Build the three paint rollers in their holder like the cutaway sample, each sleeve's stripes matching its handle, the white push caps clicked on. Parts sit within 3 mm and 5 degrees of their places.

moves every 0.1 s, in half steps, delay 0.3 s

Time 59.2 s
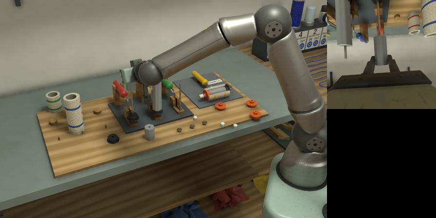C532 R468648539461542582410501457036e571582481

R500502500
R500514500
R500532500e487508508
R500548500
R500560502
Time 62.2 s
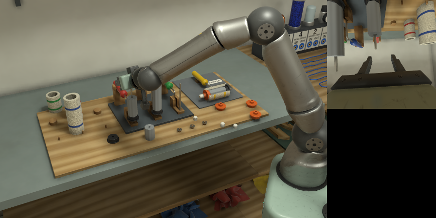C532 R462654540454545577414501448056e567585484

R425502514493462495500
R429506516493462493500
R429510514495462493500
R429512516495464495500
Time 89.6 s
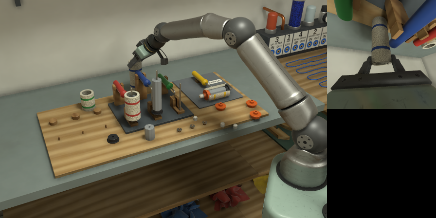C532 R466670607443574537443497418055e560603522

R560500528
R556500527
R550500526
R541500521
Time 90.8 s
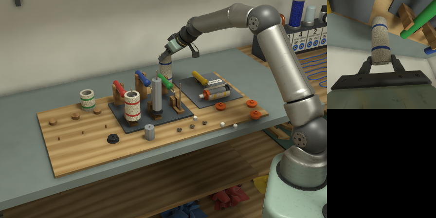C532 R498670622444574536443497418055e579597530

R491496493
R496492497
R498484498
R498474500
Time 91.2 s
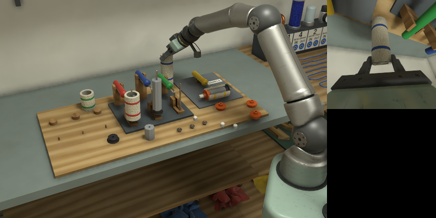C532 R498670622443574536443497418055e579597530

R500468500
R500478500
hold
hold
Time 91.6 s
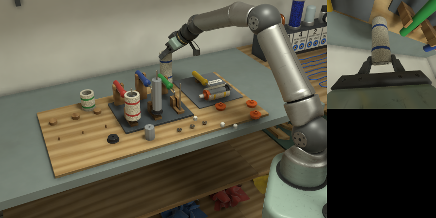C532 R498666622443574537443497418055e578596528

hold
R500486500
R500466498500502500500
R501436490502506500500
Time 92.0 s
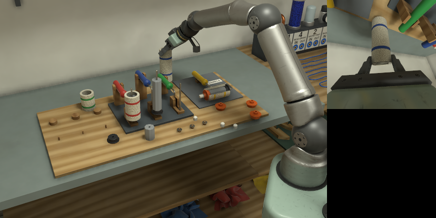C532 R498664622443574537443497418055e578595528

R498414482502510500500
R498406470502514500500
R496408458500514500500
R497412446500516502500
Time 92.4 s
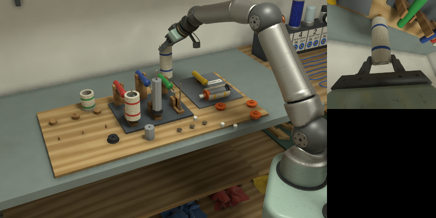C532 R498656621444573538442497419055e578593524

R496418438502518502500
R494428428502518500500
R494436422502518500500
R495444416502518500500
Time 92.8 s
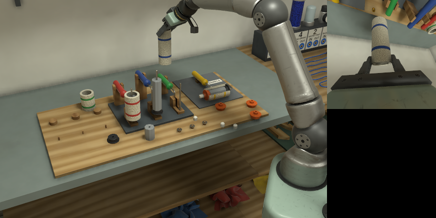C532 R497636612448573544433497426055e579586512

R494450412502518500500
R494456410502520500500
R493462406500520500500
R493468404500518500500
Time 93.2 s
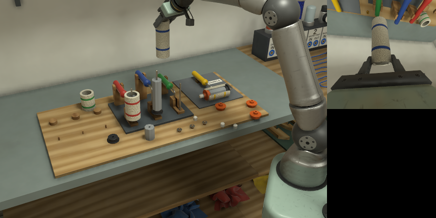C532 R495621595454572553423498436055e582580496

R493476402502516500500
R493484400502514500500
R493492402500514500500
R493506416500512500500
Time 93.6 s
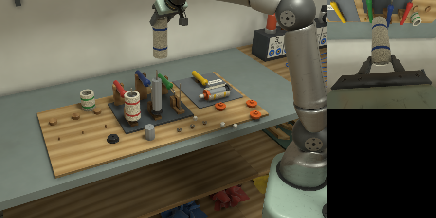C532 R494613575462571559415499447055e588576485

R493520436500508500500
R497538464
R498550488
R498550498
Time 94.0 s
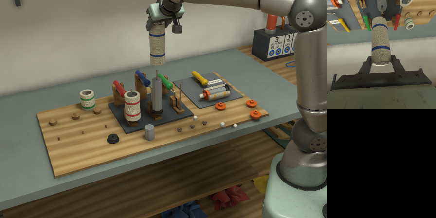C532 R492611554469570564410500456055e593575479

R498538500
R500520500
hold
hold
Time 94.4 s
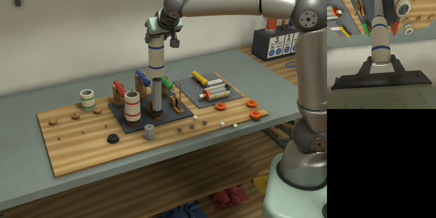C532 R491621549469571564410500457055e593574478

hold
R500500500
R502504502
R502508502500500502500
R500510500
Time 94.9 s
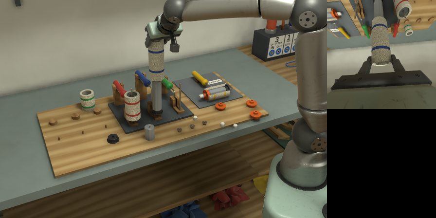C532 R491623549469571564410500457055e593574478

R500510498
R500512500
R500510500
hold
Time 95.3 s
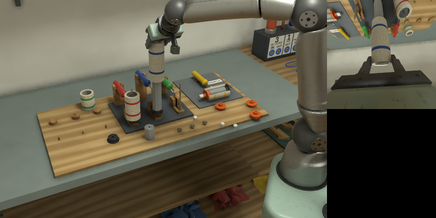C532 R491625549469570564410499457055e593574478

hold
R500502500
R500514500
R500528500
R500542500
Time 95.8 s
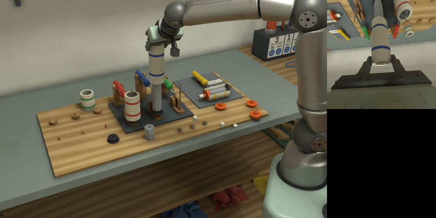C532 R491627549469570564410499457055e593574478

R500552500
R500558500
R500560500
R498560498
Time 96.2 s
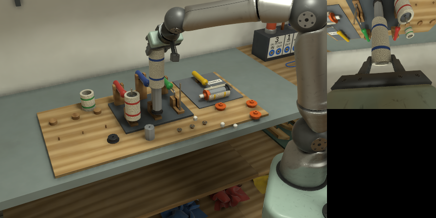C532 R491632549469570564410499457055e592575478

R498558498
R500556500
R502550500
R500538500
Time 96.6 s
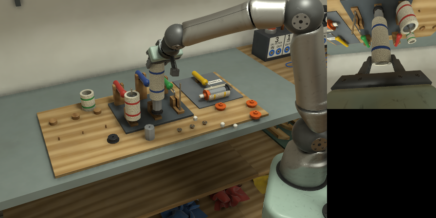C532 R491645549469570564410499457055e588576478

R500526498
R500518498
R500514500
R500508500
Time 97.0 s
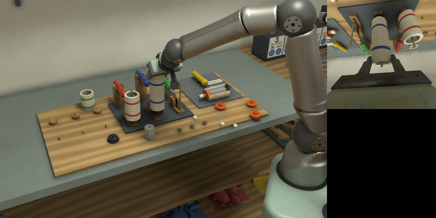C532 R491656549469570564410499457055e584577477

hold
R500500500
hold
R500500500500500500517
